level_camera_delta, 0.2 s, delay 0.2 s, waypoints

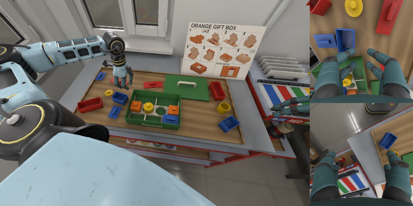R 482 345 169, 0 100 0, -84 0 54, 112, tips 19 -66 131, 19 66 131, -19 66 131, -19 -66 131. L -156 454 427, 0 100 -3, 30 3 95, 24, tips 18 20 131, 19 -20 131, -19 -19 131, -19 20 131. Base. Head 33 56. Camera 553, 0 83 56, 100 0 0

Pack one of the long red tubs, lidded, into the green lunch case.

R500500500 L430519594503517499499t500501500i500500500m500500500r500500500 B500500500 E499500
